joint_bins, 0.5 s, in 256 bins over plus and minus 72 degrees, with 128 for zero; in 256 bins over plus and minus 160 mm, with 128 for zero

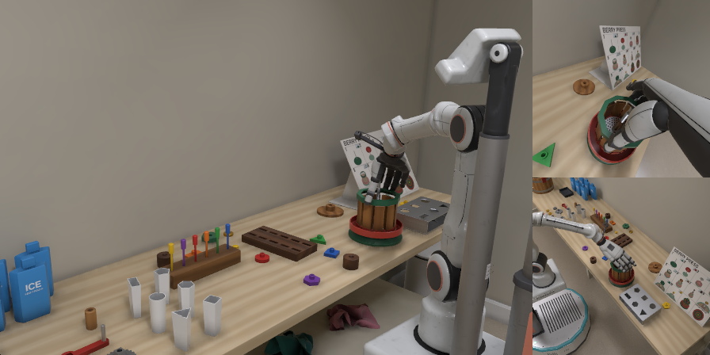R joints 29 -7 116 -30 40 44, 541 -277 162, 23 11 -97, 41 -91 0, 136, tips 24 13 181, 34 183 158, 5 169 176, -20 161 169, -47 162 135. Torso joints 320. Base. Camera -536 1112 734, 73 -62 -29, -64 -77 2

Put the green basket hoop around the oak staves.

128 129 131 127 123 132 238 128 128 128 128 128 128 128 128 128 128 128 128 128 128 128 128 128 128 128
